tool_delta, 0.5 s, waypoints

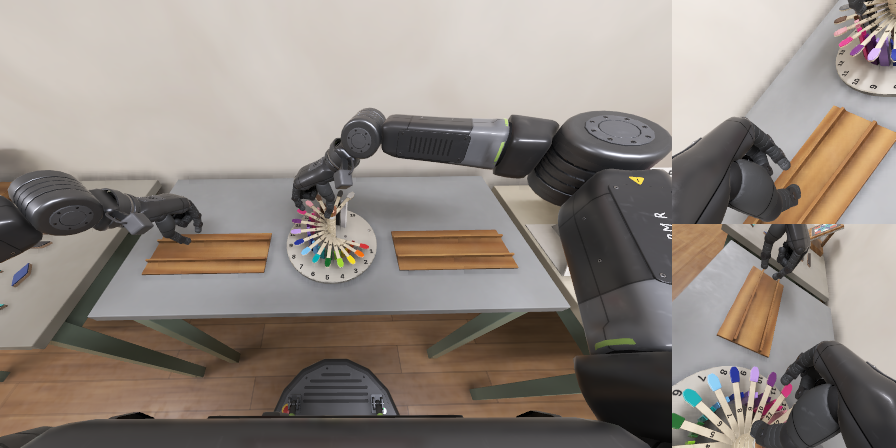R -53 396 378, 1 100 -1, -98 1 21, 34, tips 27 11 124, 15 77 126, 6 44 74, -10 40 66, -21 39 59. L -336 417 316, 0 100 0, -34 0 -94, 9, tips 15 -30 124, 15 -64 126, 7 -43 74, -10 -40 66, -21 -39 59. Base. Head 0 49. Camera 1392, 0 77 64, 100 0 0

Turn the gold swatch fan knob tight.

R481486500500500500487t486513499i500500500m500500500r500500499l500499499 L499498501500500500501t499500500i500500500m500500500r500500499l500500500 B500500500 E500499
